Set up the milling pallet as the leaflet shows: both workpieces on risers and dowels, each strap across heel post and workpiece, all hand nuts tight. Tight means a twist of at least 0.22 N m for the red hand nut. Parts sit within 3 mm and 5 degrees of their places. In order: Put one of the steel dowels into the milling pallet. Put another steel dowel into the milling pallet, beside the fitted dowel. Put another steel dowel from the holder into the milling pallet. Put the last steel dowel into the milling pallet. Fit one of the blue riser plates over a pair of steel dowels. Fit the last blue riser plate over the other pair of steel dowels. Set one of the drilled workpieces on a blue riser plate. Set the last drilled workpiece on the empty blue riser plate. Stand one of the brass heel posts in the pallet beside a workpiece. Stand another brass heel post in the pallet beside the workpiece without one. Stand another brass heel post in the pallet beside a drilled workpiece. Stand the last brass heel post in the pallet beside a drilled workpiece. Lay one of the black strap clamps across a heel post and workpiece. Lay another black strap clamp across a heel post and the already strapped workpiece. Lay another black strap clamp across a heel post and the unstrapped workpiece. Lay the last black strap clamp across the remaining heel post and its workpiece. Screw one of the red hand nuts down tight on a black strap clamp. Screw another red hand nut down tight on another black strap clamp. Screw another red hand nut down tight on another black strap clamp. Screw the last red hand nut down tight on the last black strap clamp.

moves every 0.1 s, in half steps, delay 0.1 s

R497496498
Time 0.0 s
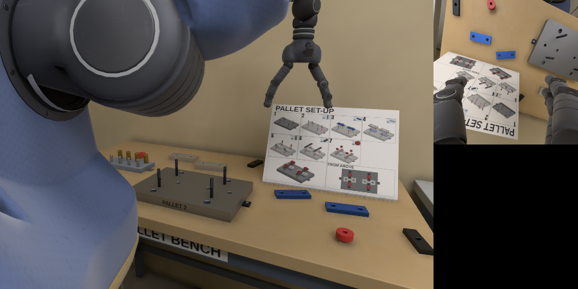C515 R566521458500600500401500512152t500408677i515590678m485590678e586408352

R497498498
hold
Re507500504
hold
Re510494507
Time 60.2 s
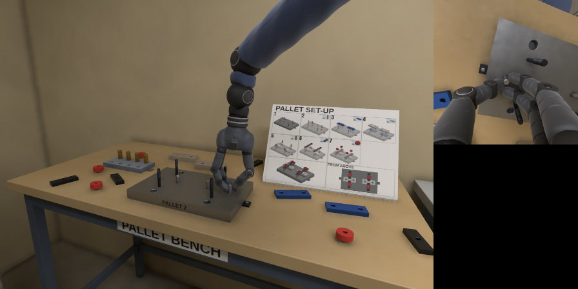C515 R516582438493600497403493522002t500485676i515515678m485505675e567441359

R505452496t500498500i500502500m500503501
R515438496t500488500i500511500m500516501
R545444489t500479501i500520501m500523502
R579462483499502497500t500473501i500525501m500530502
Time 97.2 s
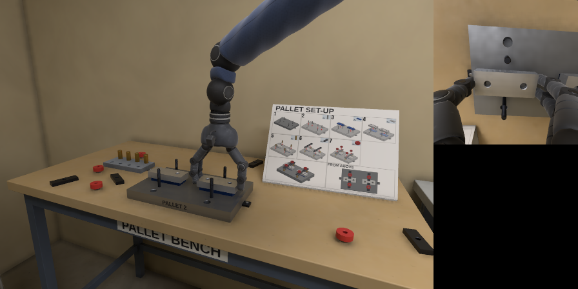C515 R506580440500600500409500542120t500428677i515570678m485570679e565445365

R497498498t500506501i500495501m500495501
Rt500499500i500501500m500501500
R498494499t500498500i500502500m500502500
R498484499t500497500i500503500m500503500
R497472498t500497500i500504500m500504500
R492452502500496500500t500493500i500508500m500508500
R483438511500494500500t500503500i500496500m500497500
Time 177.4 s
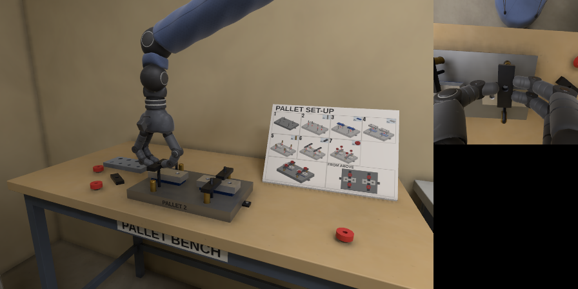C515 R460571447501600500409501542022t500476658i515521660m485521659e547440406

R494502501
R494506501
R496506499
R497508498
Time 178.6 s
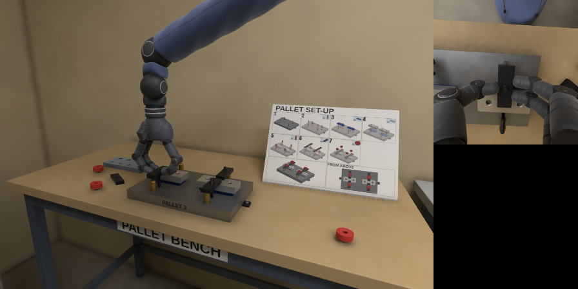C515 R460578447501600500409501542022t500476658i515521660m485521659e545444407

R498508499
R498508499
R497508498
R497504498
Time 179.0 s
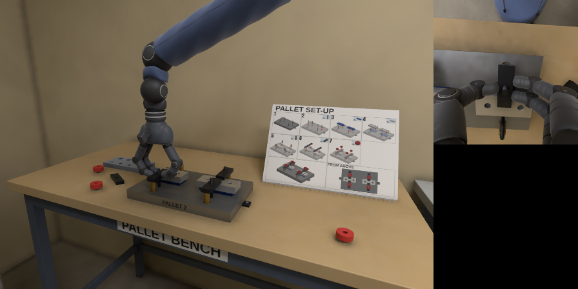C515 R460580447501600500409501542022t500476658i515521659m485521659e545445408

hold
R498496499
hold
hold
hold
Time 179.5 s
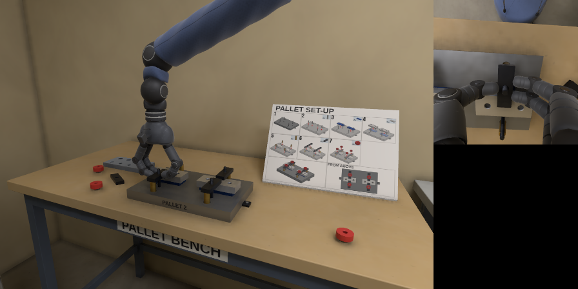C515 R460580447501600500409501542022t500476658i515521659m485521659e545445407

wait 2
R497500498t500507497i500493498m500494498
Rt500501500i500499500m500499500
Rt500499500i500501500m500501500
R497496498t500498500i500503500m500503500
R499486497t500497500i500504500m500504500
R498474499500498500500t500495500i500506500m500506500
R496464499500488500500
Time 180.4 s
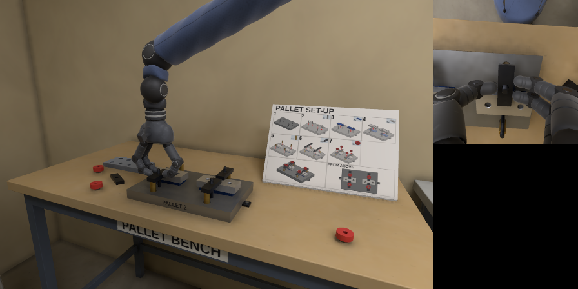C515 R460578448501600500409501542031t500472658i515525660m485525660e546444407

R492460502500474500500
R484462506500458500500t500499500
R475468512500442500500i500501500e488478518
R469478518500428500500e478480529
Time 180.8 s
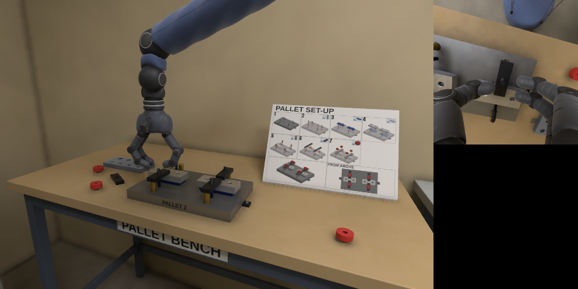C515 R456570450500600500400500507037t500469658i515529660m485528660e545440409

R467484521500418500500e477480531
R465492520500414500500
R464494522500414500500
R463500519500414500500e470496535
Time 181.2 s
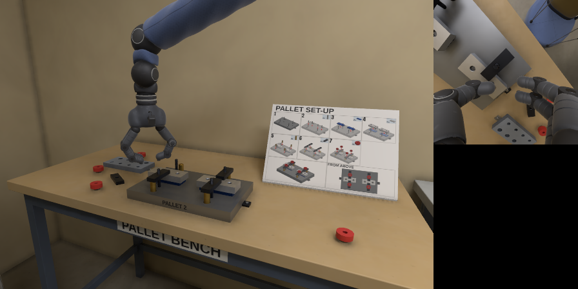C515 R449569455500600500415500447037t500469658i515529660m485529660e539437416

R465500520500414500500e471492533
R466500523500414500500e472494532
R464502522500414500500e468494534
R463506519500414500500e469496532
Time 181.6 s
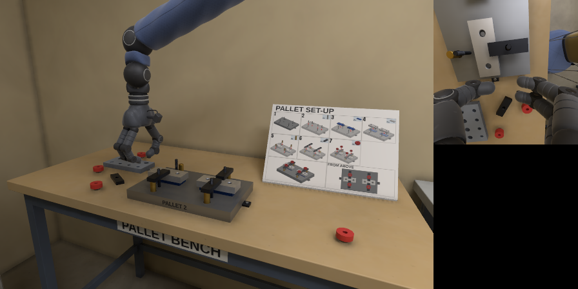C515 R443570459500600499456499410037t500469658i515529660m485529660e531434424

R463508519502414501500e467496531
R464506522502414501500e467490531
R466506523500416500500
R467508521501414498500
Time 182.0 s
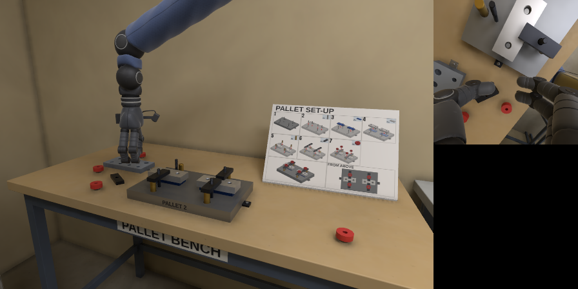C515 R435572465500600499525499403037t500469658i515529660m485529660e523432432

R465508520502414501500
R465508520502414501500e461492529
R465510520500414500500e460488531
R465512520500414500500e461492529
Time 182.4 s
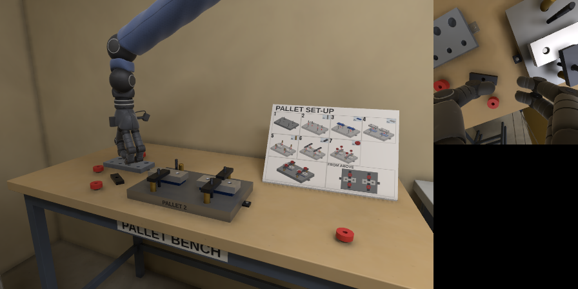C515 R428575469500600499578499437037t500469658i515529660m485529660e514430439

R465514520500414500500e462494528
R467516517502414501500
R469518518502414501500e480524516
R470518516500414500500e480534516
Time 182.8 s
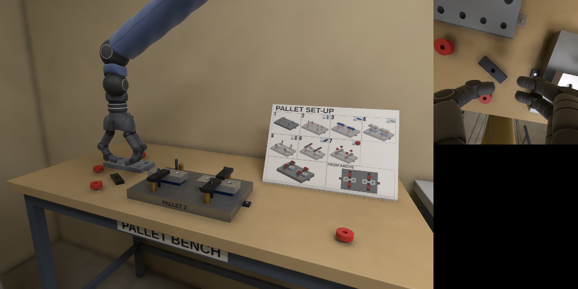C515 R422578473500600500599500488037t500469658i515529660m485529660e506431445

R473522516500416500500e473520518
R474526514502428501500e471508519
R479532510502440501500e472508517
R485526504502458501500e481514511
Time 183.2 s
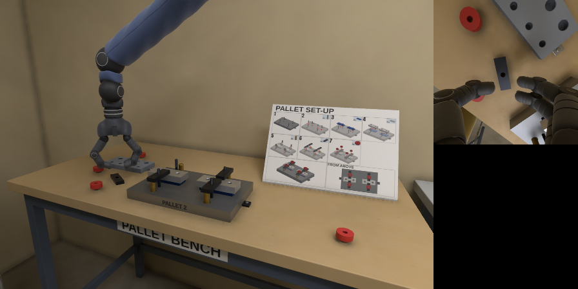C515 R417584477500600500591500541037t500469658i515529660m485529660e499433449

R494520501501474498500e491512506
R498508499500486500500e496510502
Re500506500
hold
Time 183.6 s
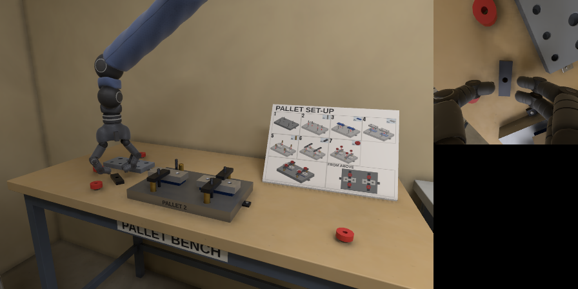C515 R417588477500600500585500553037t500469658i515529660m485529660e498435450

hold
hold
hold
R494510501
R492524502
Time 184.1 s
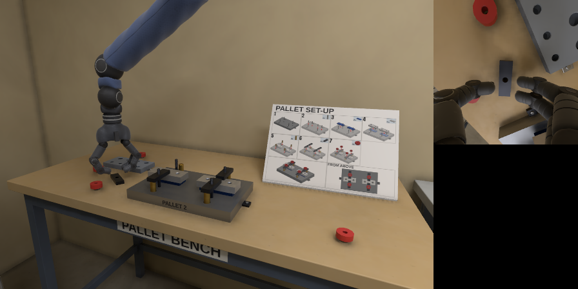C515 R417588477500600500585500553037t500469658i515529660m485529660e497436450

R494532501
R497530501t500505500i500496500m500496500
R498522499t500508500i500493500m500493500
R497512498t500504499i500497499m500497499e508528496
